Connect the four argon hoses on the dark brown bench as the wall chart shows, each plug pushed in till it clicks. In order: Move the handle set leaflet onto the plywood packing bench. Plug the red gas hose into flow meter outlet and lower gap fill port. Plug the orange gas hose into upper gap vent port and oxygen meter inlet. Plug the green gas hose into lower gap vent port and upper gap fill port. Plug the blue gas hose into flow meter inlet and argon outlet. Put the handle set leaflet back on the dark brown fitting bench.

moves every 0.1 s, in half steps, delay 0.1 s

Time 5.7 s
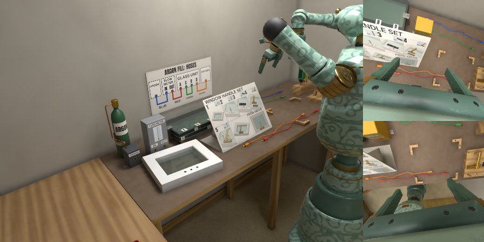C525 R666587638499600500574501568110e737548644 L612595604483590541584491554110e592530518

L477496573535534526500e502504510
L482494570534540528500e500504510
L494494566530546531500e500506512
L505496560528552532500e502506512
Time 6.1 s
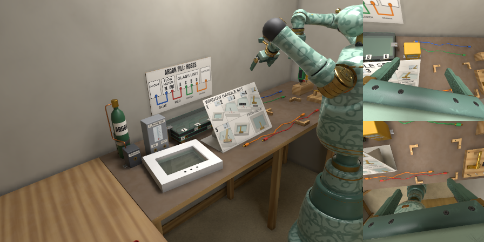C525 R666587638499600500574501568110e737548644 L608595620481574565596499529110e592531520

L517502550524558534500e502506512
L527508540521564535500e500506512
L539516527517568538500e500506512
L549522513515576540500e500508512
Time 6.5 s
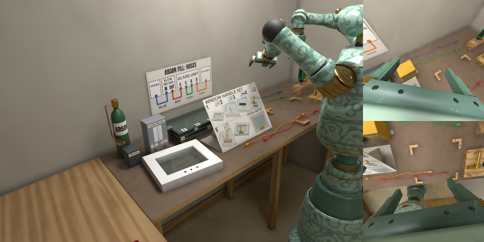C525 R666587638499600500574501568110e737548644 L612596630497559581597521489110e593532523

L561526501512586547500e500508512
L568522492514596554500
L570516483518606564500
L566516472522614567500
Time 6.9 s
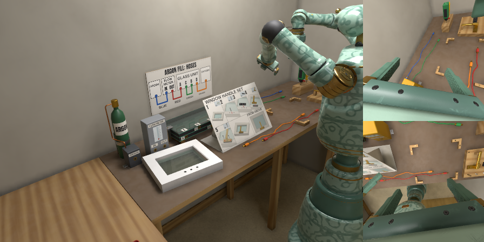C525 R666587638499600500574501568110e737548644 L625601630529555578559554440110e593534526

L555522458525616569500
L536532443522616567500
L514538432520614564500e505508515
L495544426515612558500e507506517
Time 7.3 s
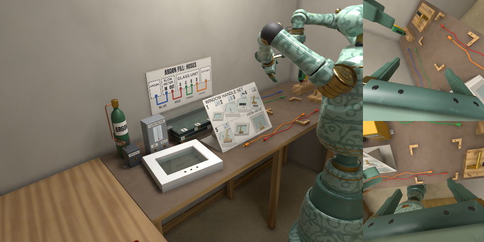C525 R666587638499600500574501568110e737548644 L634606620555566551470573438110e593536528

L474544421510610553500
L455542419503606550500
L438538418498600543500
L429530421491592538500
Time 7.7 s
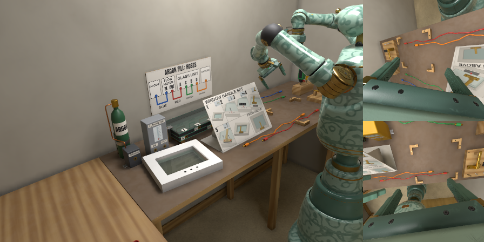C525 R666587638499600500574501568110e737548644 L627615604552585512416553490110e594537531

L422518427486584533500e502510514
L419506431481578528500e502510512
L418498438478568522500e502510514
L421490445475560519500e505508515
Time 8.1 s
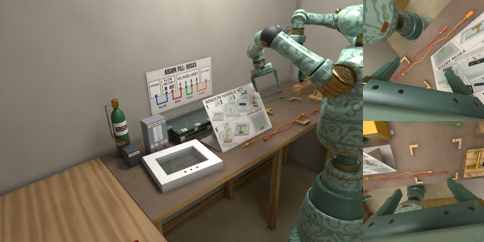C525 R666587638499600500574501568110e737548644 L611619589529593478415536538110e594539534

L428482450473552517500e504508513
L435478457474544513500e504508513
L445476463473536509500e506508513
L452474468475530507500e506506511
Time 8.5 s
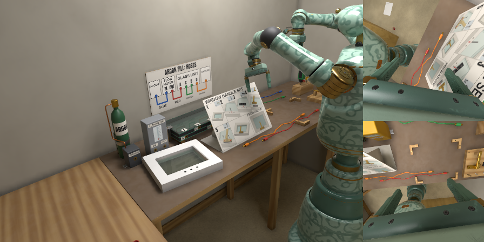C525 R666587638499600500574501568110e737548644 L596615579508589455429537560110e595541536

L461474473477524506500e506504509
L467474477480518504500e503504508
L474476482484514503500e503504508
L479480485486512502500e503504508
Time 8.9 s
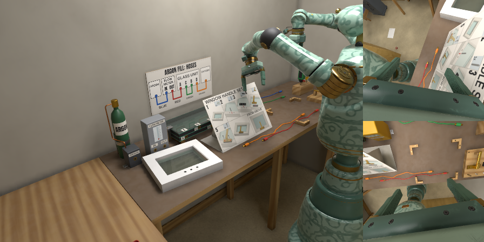C525 R666587638499600500574501568110e737548644 L588610574497581441438545564110e595542538

L484484489488510502500e503502504
L488486490490506502500e501504506
L493490493492504501500e501504504
L495494495
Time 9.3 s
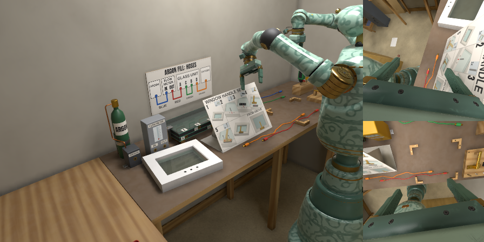C525 R666587638499600500574501568110e737548644 L585607572493576435441549564110e596543538

hold
hold
hold
R509536503509510503460 L498502502500500498460
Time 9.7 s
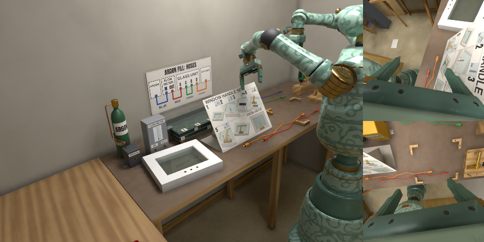C525 R666587638499600500574501568110e737548644 L584606572492575435441549564110e596543539

R516574509518520507460 L495504505500500498460
R521594513522524510460 L493506507498500500460
R521592513523524512468 L493506507500500500460
R520590511523522512500 L493508507500502500466
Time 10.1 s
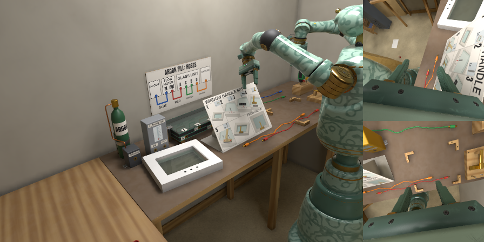C525 R669602640495599513582497557044e742554646 L583607573493575434441550564053e596544540

R520590509520522511500 L491506506
R520590511520524511500 L491506506
R521590513522524510500 L491508508
R523588512523524512500 L493508507
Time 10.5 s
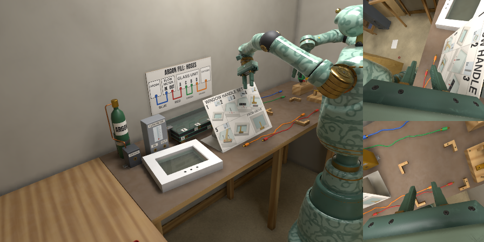C525 R673621643491595529591496542038e747564648 L581609574492575434442550564034e597546542

R522588510523524512500 L493506507
R522588510520524511500 L493506507
R520582509520520511500 L493506505
R513552506514512508500 L494504503
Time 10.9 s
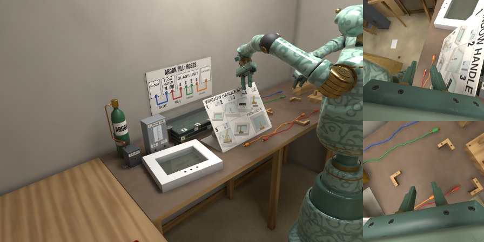C525 R677640645490589545597498525038e747573650 L580611576492575434442550564034e597548544

R504518501
R502500500500502500500
hold
hold
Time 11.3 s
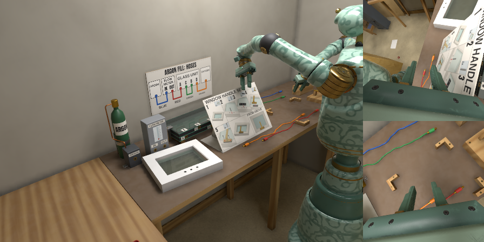C525 R679645646490587549598500521038e746576651 L579611576492575434442550564034e597549544

L500500500
B502501499
B506503496
B512506493
B516508491
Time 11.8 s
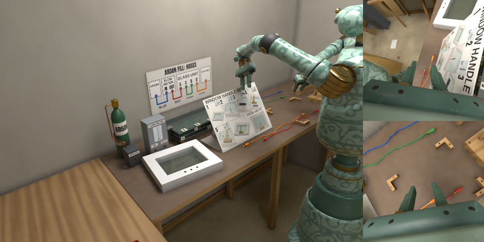C525 R678644646490587549598500521038e745576651 L579611577492575434442550564034e596549545

R496500501 B520510489
B522511487
B524512486
B525513485
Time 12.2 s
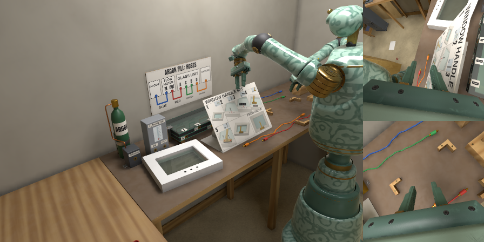C525 R674644650492587549598500518038e741576652 L572611584490575435444550566034e589549552

B526513485
B525513485
B523512487
B521511488
